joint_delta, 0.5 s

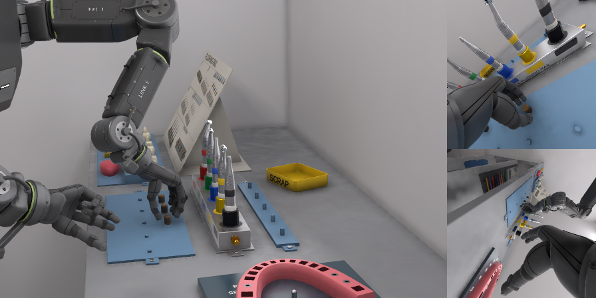R joints 35 88 -74 125 17 9 -27, 423 -242 118, 85 15 -50, -18 98 0, 81, tips 12 -10 103, 20 89 104, 5 90 105, -8 34 55, -18 32 50. L joints 94 17 -138 119 46 -80 153, 417 122 23, 0 0 -100, -82 -57 0, 25, tips 13 -21 104, 18 -58 105, 3 -59 105, -11 -59 102, -23 -61 91. Torso joints 809. Base. Camera 807 -1239 514, -19 95 -25, 98 19 -3

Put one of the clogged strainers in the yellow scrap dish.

R500500500500499500501500t500500500i500500500m500499500l500500500 L499493492495498507507491t500497500i500506500m500506500r500505500l500505500 B500500500
